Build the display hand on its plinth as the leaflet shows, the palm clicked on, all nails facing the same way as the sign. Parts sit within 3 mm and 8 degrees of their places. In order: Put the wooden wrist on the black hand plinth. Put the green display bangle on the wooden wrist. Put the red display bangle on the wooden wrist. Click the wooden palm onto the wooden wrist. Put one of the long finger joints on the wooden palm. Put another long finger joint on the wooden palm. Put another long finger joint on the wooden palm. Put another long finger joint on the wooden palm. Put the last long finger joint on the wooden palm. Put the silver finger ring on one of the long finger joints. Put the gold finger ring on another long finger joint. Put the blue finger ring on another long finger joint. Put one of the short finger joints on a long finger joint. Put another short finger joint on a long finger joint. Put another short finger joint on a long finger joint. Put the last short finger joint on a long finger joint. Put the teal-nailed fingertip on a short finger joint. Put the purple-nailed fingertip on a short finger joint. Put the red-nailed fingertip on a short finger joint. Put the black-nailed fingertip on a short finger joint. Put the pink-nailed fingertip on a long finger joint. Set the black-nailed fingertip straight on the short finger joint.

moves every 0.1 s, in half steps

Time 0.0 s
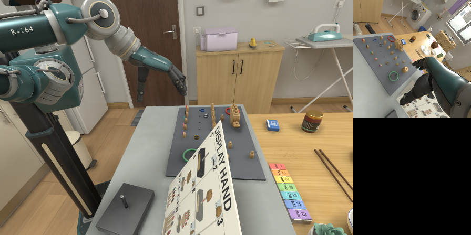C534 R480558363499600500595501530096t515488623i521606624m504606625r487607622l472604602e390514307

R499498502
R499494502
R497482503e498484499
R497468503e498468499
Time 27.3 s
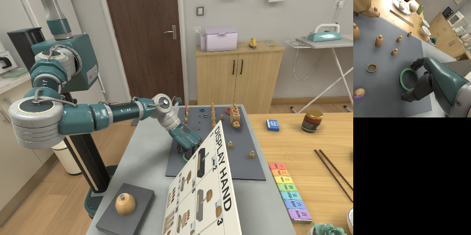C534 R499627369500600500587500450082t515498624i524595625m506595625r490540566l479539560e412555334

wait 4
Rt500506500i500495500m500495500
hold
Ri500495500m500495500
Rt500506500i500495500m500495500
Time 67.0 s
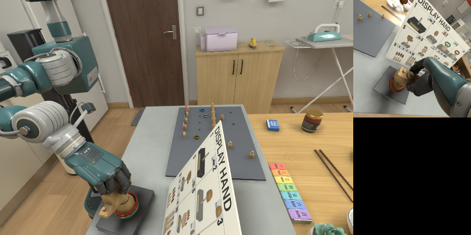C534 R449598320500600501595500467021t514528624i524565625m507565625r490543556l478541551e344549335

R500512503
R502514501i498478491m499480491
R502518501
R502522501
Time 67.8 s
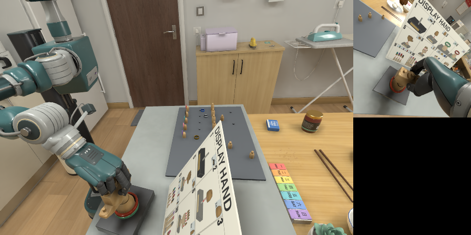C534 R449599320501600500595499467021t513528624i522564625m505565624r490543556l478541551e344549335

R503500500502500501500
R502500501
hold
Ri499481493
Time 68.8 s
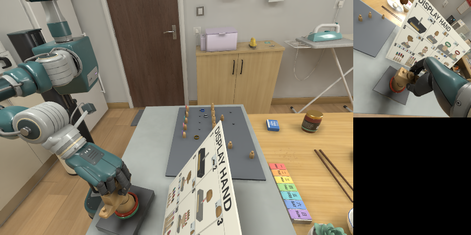C534 R449599320500600501595500468021t513527624i524563625m505564624r490543556l478541551e344548335

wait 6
R500494503
R499490502
R500490503
hold
hold
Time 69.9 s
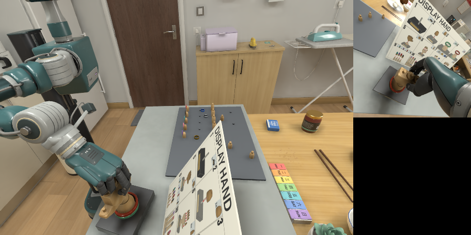C534 R449598320500600501595500468021t513527624i524564625m505564625r490543556l478541551e344548335

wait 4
R497498503
hold
hold
Rt507542480i497479492
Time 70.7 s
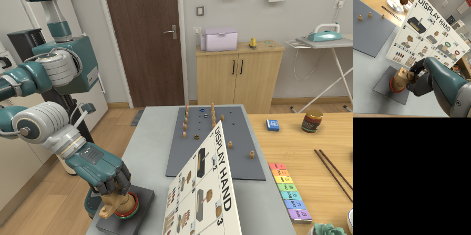C534 R449599320501600500595500468021t513527624i524564625m505564625r490543556l478541551e344548336

R499498502
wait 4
R500498503500500500500t503523493i498489497m501490496
Rt499500500i500499500m500499500
Rt500499500i500501500m500501500
Rt500499500i500502500m499502500
Rt500499500i500502500m499502500
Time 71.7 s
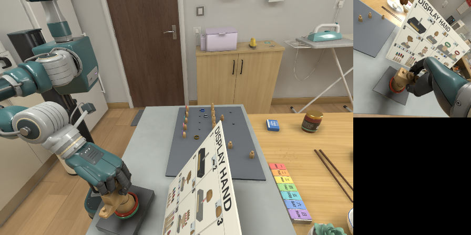C534 R449598320501600501595500468026t513525625i524565625m505566625r490543556l478541551e344548335

Rt500498500i500503500m499502500
Rt501492499i500508500m500508500r500499502l500499502
Ri500509500m501510500r500498506l500498505
Rt501495500m502507500r500499505
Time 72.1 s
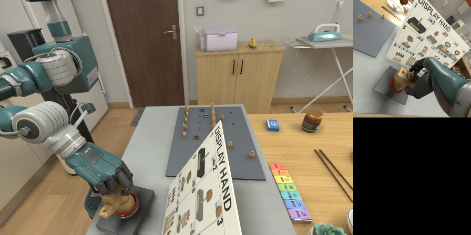C534 R449598320500600501595500468042t514518624i524574626m505575625r490541560l478540555e344548335

hold
Rr500500502l501500502
Rt501500500r500500502
Rr500500502l501500502
Rr500500502l500500502
Rr500500502
hold
Rr500499502
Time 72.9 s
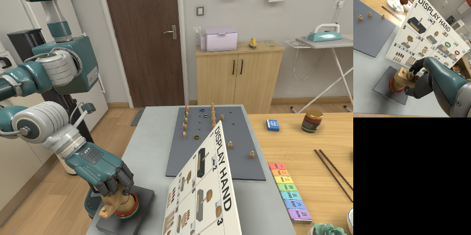C534 R449598320500600501595500468044t515517624i524576626m506576625r490541565l478539559e344548335

R499486502t500505500i500495500m500495500
R500460503
R505436507t500505500i500495500m500495500
R511420515t500504500i500495500m500495500
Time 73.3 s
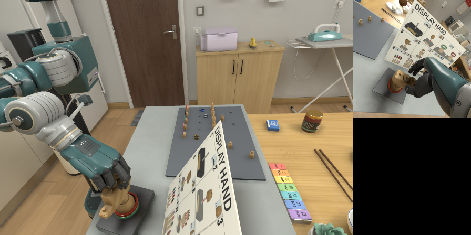C534 R449591320501600500595500468035t515521624i524571626m506571625r490540566l478539559e344548335

R529438533t500504500
R557476557t500504500
R576506574t500509498i500495499m500496499r500500499e576504473
R581520581t500501500i501500500m500499500r501500500
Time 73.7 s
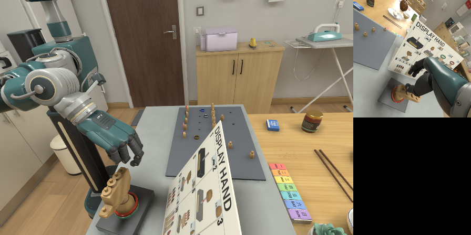C534 R460584331500600501595500468025t515527624i524566625m506567625r490540566l478539559e355547331

R579522579i500501500r501500500
R577524580t500497501m500502501r500500501
R575522578r499500500
R575522578
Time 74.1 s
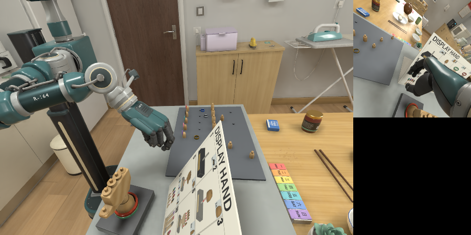C534 R475588345500600501595500468026t515526624i524567625m506567625r490540566l478539559e376547328

R575520578
R574520580
R575520578
R575520578
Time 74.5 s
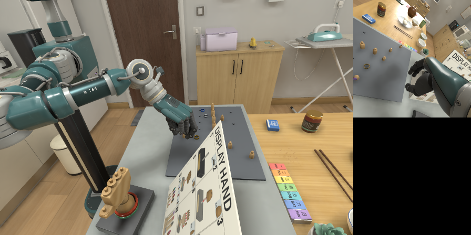C534 R494594364500600501595501468026t515526624i524567625m506568626r490540566l478539559e399550330

R574522577
R572522579498500499500
R572522579e597508547
R572524579e590510552
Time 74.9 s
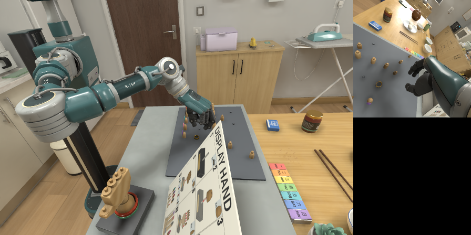C534 R509599378499600500595501468026t515526624i524567625m506568626r490540566l478539559e421553338

R569530573498500499500e582518555
R561546567e569526555
R546556548e550522543
R523556525e524520524
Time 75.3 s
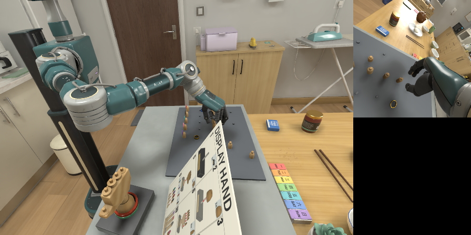C534 R525609394499600500595501468026t515526624i524567625m506568626r490540566l478539559e436557349

R505542510e508520509
hold
hold
R499498502
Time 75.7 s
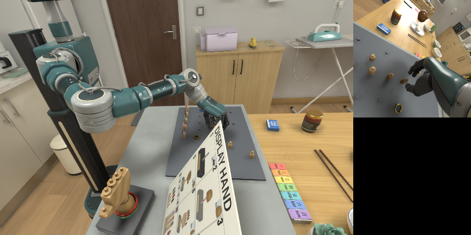C534 R526615395500600500595500468026t515526624i524567625m506568626r490540566l478539559e437559350

hold
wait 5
R496498502
hold
R496498502
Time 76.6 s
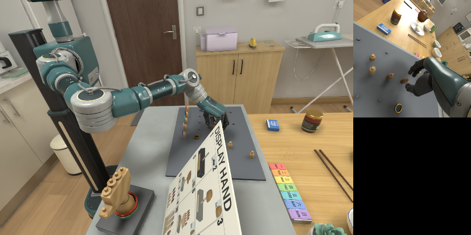C534 R525615394500600500595500468026t515526624i524567625m506568626r490540566l478539559e437559350

hold
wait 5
R497520503
R496542502
R497548500
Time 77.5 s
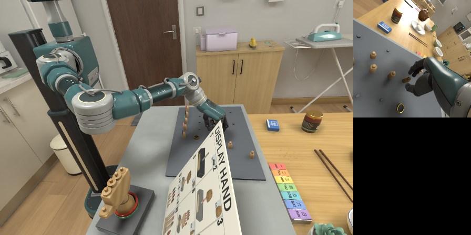C534 R525619394499600500595500468026t515526624i524567625m506568626r490540566l478539559e437561351

R499538502
R497522503
hold
hold
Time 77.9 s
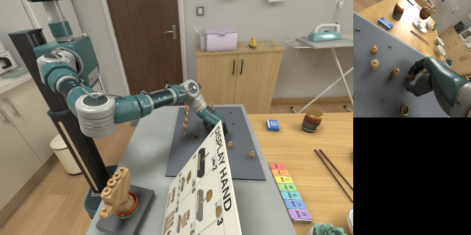C534 R525625395500600500595500468026t515526624i524567625m506568626r490540566l478539559e437564351

hold
Rt500505500i500495500m500494500
hold
Rt500505500i500495500m500494500
R499498502t500504500i500495500m500494500
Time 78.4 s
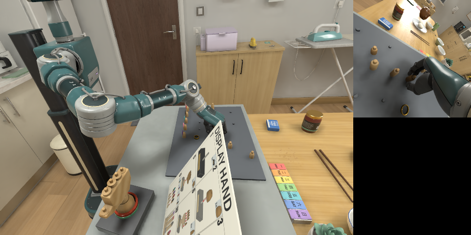C534 R525625394500600500595500468017t515530624i524563625m506562626r490540566l478539559e437563351

Rt500504500i500495500m500495500
Rt500504500i500495500
Rt500501499i500499499m500498499
Rt500505498i499497499m500497498r500500499
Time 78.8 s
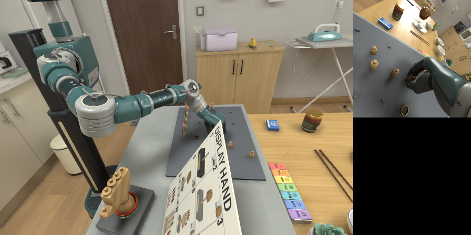C534 R525625394500600500595500467011t515533625i524559626m506558626r490540566l478539559e437563351

Rt501510497i499495498m500495497r500500497l501500497
hold
Rr500500497
Rr500500497l501501498
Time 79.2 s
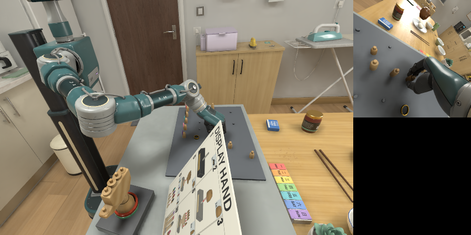C534 R525625394500600500595500468009t515534624i524559626m506557625r490540563l479539557e437563351

Ri499494498l501501498
Rr500500497l500500498
Rm500496499r500501497l500500498
R499488502
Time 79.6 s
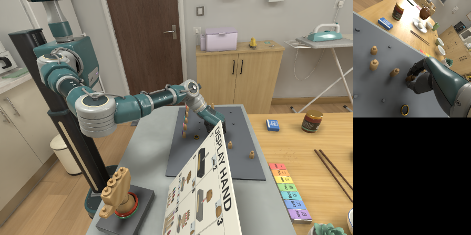C534 R525625394500600500595500468009t515534624i524559625m506557625r490540560l479540554e437563351

R497470500r500501497l500501498
R485454490
R464446471
R443446453501498498500t501509497r500501499l500501499e443472450
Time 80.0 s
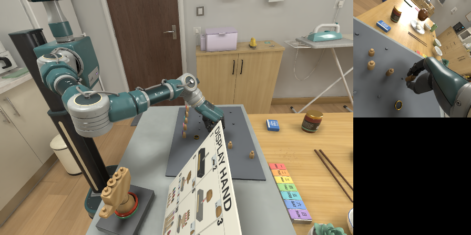C534 R522616392500600500595500468009t515534624i524559625m507557625r490541557l478541552e433560347

R429452438502496501500e424472442
R424458434502496501500e417470444
R423462433502496501500r500501499
R423460433503496503500
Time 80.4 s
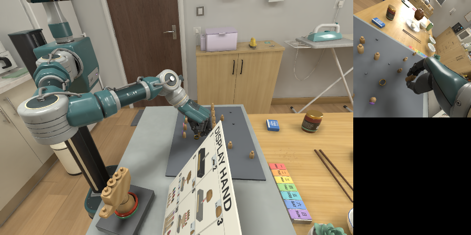C534 R506607377500600501595500470008t515534624i524559625m507557625r490542556l478542551e415554335

R424458432503494503500
R423460433
R423462433502496501500
R423462433503494503500
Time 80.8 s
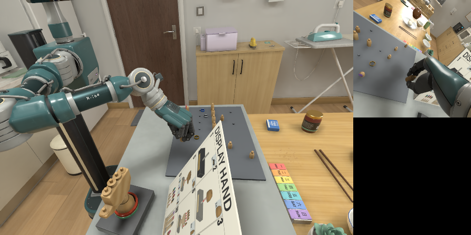C534 R490599363499600502596501474008t515534624i524559625m507557625r490542556l478542551e393550328

R423460433503494503500
R423460433502496501500
R424460434502496501500
R423460433502494501500
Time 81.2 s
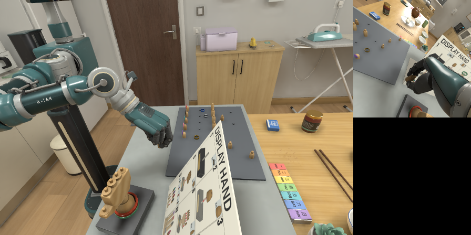C534 R473590348498600504597502477008t515534624i524559625m507557625r490542556l478542551e371548328

R424460432502494501500
R423464433
R424468434500498503500
R440486448
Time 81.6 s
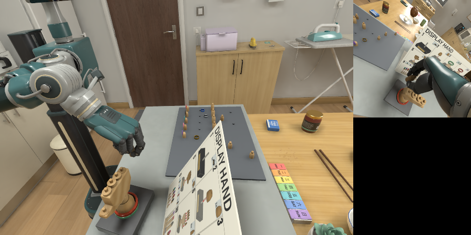C534 R459583335498600504598503480008t515534624i524559625m507557625r490542556l478542551e353547332

R462514467
R481526486
hold
hold
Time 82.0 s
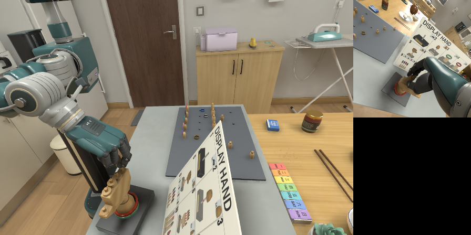C534 R451585328497600505598504480008t515534624i524559625m507557625r490542556l478542551e347546334

hold
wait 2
R502500501
hold
hold
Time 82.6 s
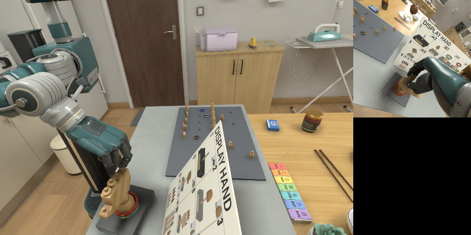C534 R451585328497600505598504480008t515534624i524559625m507557625r490542556l478542551e348546334

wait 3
Rt502509498i498494498m500497499
hold
hold
R500502503498500499500
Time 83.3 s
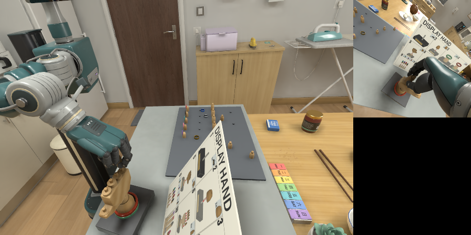C534 R451585328497600504598504480009t516534624i524559625m507557625r490542556l478542551e348546334

R496504505494500495500
R496506505492500493500
R497506503
R500506500
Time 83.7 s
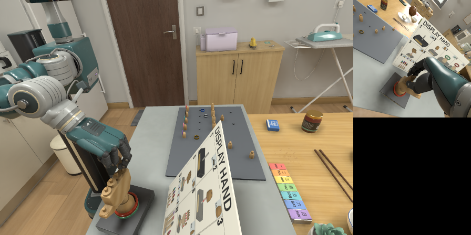C534 R451587328500600501598500480009t516534624i524559625m507557625r490542556l478542551e345546335

R501506498
R502506501
R500506503
R500506503
